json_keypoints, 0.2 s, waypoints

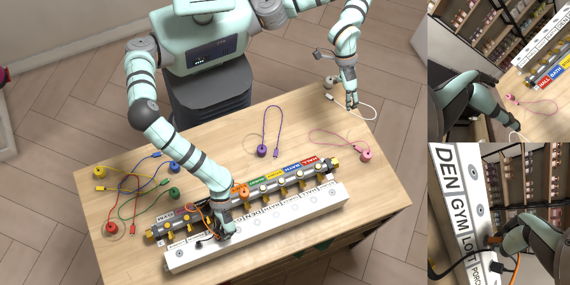R 677 -206 129, 18 -51 -84, 97 25 5, 3, tips 10 28 104, 13 50 106, 5 38 52. L 442 309 279, 0 0 -100, -100 0 0, 81, tips 13 10 103, 18 -89 104, 3 -90 105. Base. Camera 970 -275 1572, -38 11 -92, 37 93 -4
{"right": {"points": [655.6, -145.7, 230.4, 665.4, -209.3, 128.4, 687.9, -203.4, 129.5], "thumb": [10.3, 28.1, 103.7], "index": [13.1, 49.9, 105.7], "middle": [5.4, 37.9, 52.5]}, "left": {"points": [441.9, 309.1, 398.6, 391.3, 308.7, 278.8, 491.9, 308.6, 278.5], "thumb": [12.7, 10.3, 103.3], "index": [17.8, -89.0, 104.3], "middle": [3.4, -89.5, 105.3]}, "base": [0.0, 0.0, 0.000]}

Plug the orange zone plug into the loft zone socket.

{"right": {"points": [656.9, -154.5, 231.3, 666.7, -208.9, 124.3, 686.0, -203.9, 125.4], "thumb": [14.6, 47.0, 96.3], "index": [17.1, 29.2, 96.3], "middle": [5.4, 38.0, 52.5]}, "left": {"points": [442.1, 308.9, 398.7, 391.4, 308.6, 278.9, 492.0, 308.5, 278.6]}, "base": [-0.1, -0.1, 0.000]}
